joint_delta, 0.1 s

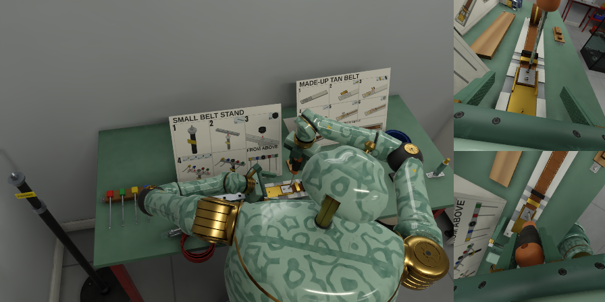R joints 95 6 -90 87 -126 110 71, 438 35 185, -1 -1 -100, -43 -90 1, 33. L joints 33 52 -66 110 -95 19 -52, 413 84 42, 35 -84 -42, -92 -38 0, 110. Torso joints 377. Base. Camera -340 147 1188, 61 11 -79, 21 -98 3

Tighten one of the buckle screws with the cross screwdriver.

R529497465501548458233467
